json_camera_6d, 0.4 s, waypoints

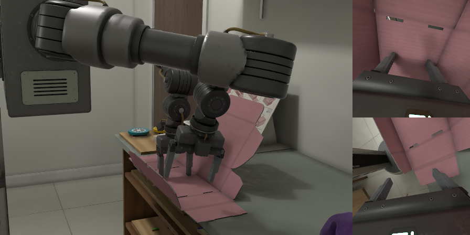R 33 142 1045, -23 90 38, 95 14 26, 106. L -4 174 1298, -2 98 21, 93 -6 36, 80. Camera 1264, 2 -98 -22
{"right": {"position": [0.033, 0.142, 1.045], "rotation": [-0.184, -0.421, 0.888, 0.955, 0.138, 0.263], "gripper": 0.106}, "left": {"position": [-0.004, 0.174, 1.298], "rotation": [-0.360, -0.206, 0.910, 0.933, -0.062, 0.355], "gripper": 0.080}}

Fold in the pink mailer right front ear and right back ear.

{"right": {"position": [0.037, 0.143, 1.044], "rotation": [-0.202, -0.407, 0.891, 0.954, 0.123, 0.273], "gripper": 0.106}, "left": {"position": [-0.004, 0.181, 1.300], "rotation": [-0.360, -0.207, 0.910, 0.933, -0.065, 0.355], "gripper": 0.080}}
